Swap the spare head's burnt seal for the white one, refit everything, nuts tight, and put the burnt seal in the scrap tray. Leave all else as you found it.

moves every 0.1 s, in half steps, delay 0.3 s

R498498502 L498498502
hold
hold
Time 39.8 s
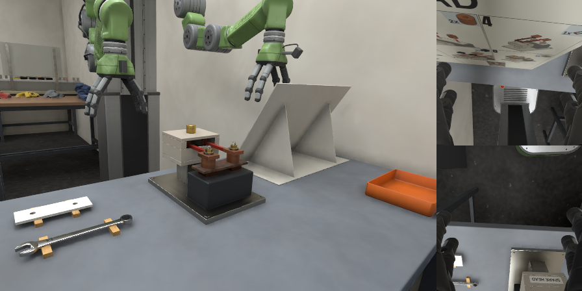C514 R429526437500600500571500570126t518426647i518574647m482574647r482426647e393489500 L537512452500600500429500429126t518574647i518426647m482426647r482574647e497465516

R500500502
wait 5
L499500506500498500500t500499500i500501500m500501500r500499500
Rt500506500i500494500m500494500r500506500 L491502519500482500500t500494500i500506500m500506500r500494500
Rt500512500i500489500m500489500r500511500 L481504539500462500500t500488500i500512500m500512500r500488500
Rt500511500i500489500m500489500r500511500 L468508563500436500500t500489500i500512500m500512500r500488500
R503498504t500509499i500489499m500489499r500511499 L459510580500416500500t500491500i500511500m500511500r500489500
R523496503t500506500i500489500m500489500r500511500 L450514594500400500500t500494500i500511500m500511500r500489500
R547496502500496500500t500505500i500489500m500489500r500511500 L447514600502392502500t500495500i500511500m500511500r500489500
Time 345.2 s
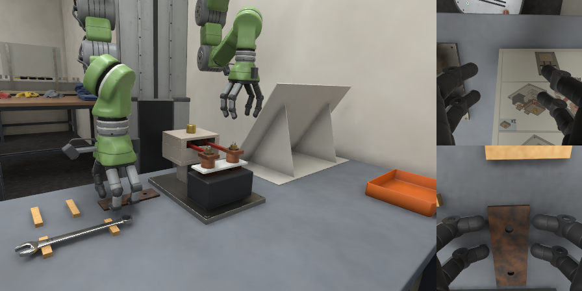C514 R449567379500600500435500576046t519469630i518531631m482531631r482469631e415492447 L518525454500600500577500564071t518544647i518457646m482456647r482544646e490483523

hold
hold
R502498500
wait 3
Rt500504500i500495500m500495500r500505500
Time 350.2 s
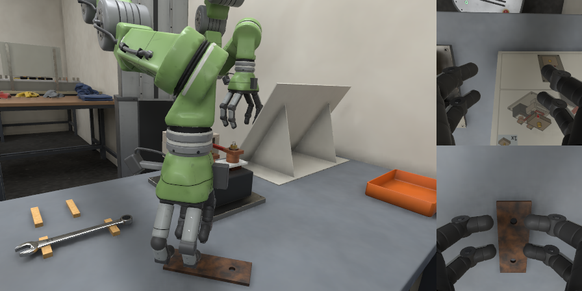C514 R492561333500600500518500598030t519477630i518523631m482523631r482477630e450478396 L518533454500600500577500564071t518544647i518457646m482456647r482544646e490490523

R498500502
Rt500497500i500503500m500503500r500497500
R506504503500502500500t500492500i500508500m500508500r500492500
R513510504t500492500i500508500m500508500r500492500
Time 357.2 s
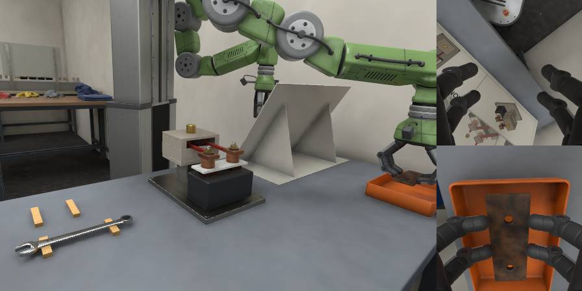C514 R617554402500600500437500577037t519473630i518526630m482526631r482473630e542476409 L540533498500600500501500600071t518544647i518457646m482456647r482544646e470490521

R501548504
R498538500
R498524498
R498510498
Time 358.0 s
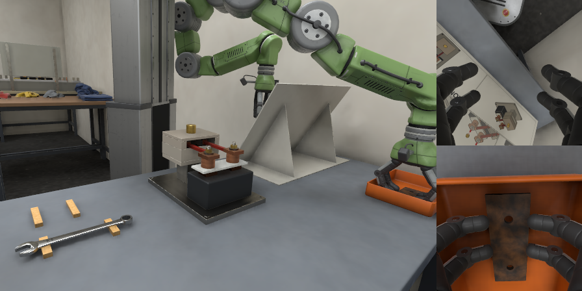C514 R618566403500600500437500577037t519473630i518526630m482526630r482473630e549471409 L540533498500600500501500600071t518544647i518457646m482456647r482544646e470490521

R498498500500498500500
Rt500502499i500497499m500497499r500503499
Rt500500499i500499500m500500501r500501500
Rt500499500i500501500m500501500r500499500
Rt500498500i500502500m500502500r500498500
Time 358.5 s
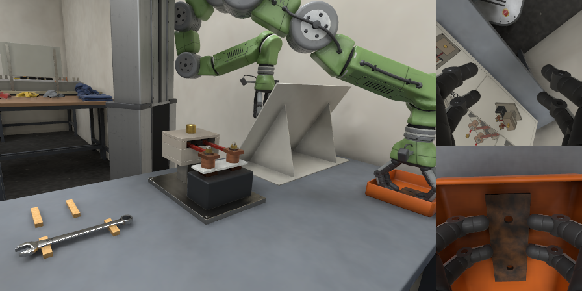C514 R618566403500600500436500577037t519473630i518526630m482526630r482473630e549471409 L540533498500600500501500600071t518544647i518457646m482456647r482544646e470490521

Rt500497501i500503500m500503500r500497500
Rt500496500i500505500m500504500r500496500
Rm500504500
Rt500499500
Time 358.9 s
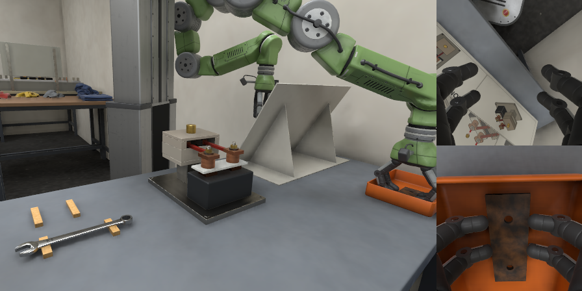C514 R618566403500600500436500577040t519471630i518527631m482527631r482472630e549470409 L540533498500600500501500600071t518544647i518457646m482456647r482544646e470490521

Ri500501500
hold
R496486501
R496464501
R496444499
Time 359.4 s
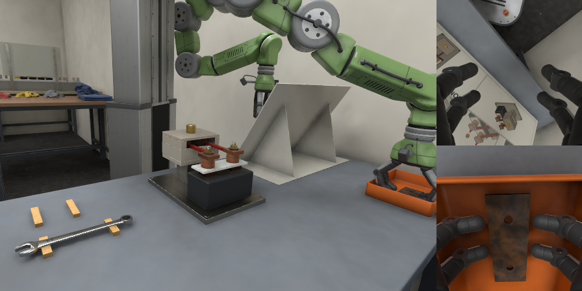C514 R618566403500600500436500577047t519468630i518531631m482531631r482469630e549470409 L540533498500600500501500600071t518544647i518457646m482456647r482544646e470490521

R495432495500502500500
R493434481500504500500
R488442457500508500500
R482448432500514500500
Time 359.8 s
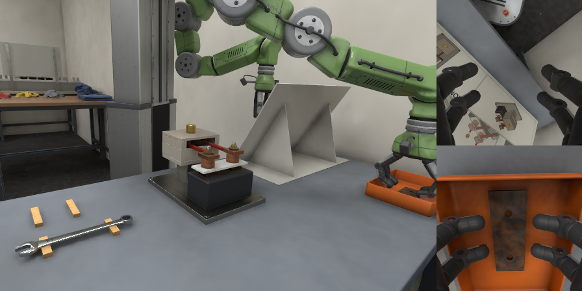C514 R618560403500600500436500577047t519469630i518531631m482532631r482469630e545474410 L540533498500600500501500600071t518544647i518457646m482456647r482544646e470490521

R479452410500520502500
R476456400500520502500
R476458396500520502500
R477462408500518500500
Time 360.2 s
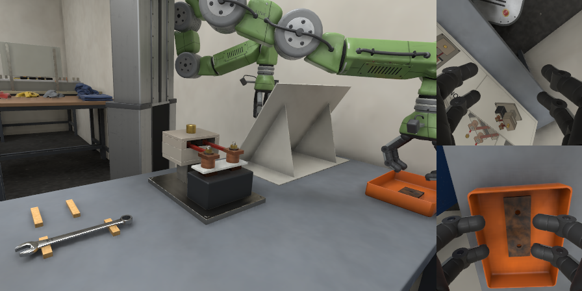C514 R616548395501600500441501580047t519469630i518531631m482532631r482469630e540476406 L540533498500600500501500600071t518544647i518457646m482456647r482544646e470490521

R484468428500516500500
R488480457
R493490481498504500500
hold
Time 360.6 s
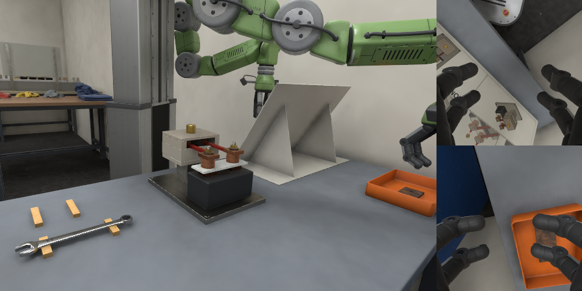C514 R612540375500600500453500588047t519469630i518531631m482532631r482469630e538473397 L540533498500600500501500600071t518544647i518457646m482456647r482544646e470490521

hold
hold
hold
hold
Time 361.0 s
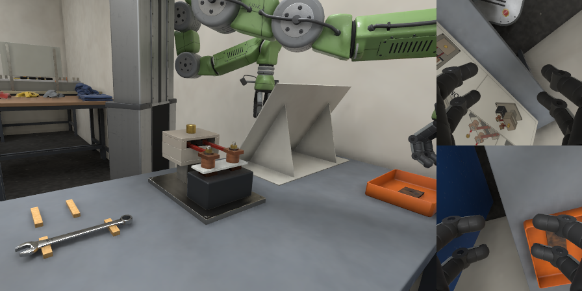C514 R611538369500600500457500590047t519469630i518531631m482532631r482469630e538472394 L540533498500600500501500600071t518544647i518457646m482456647r482544646e470490521

hold
hold
hold
hold
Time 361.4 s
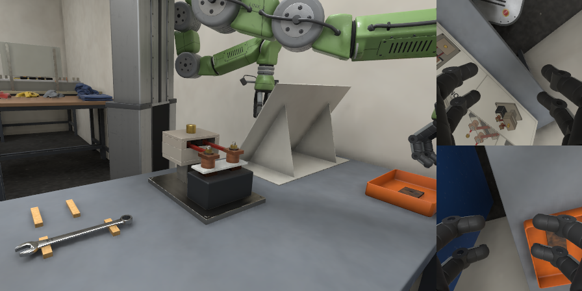C514 R611538369500600500457500590047t519469630i518531631m482532631r482469630e538472394 L540533498500600500501500600071t518544647i518457646m482456647r482544646e470490521

hold
hold
hold
hold
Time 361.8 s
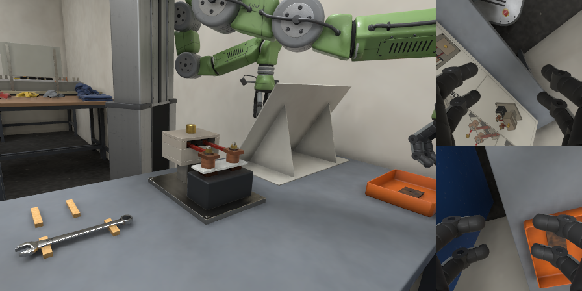C514 R611538369500600500456500590047t519469630i518531631m482532631r482469630e538472394 L540533498500600500501500600071t518544647i518457646m482456647r482544646e470490521

done
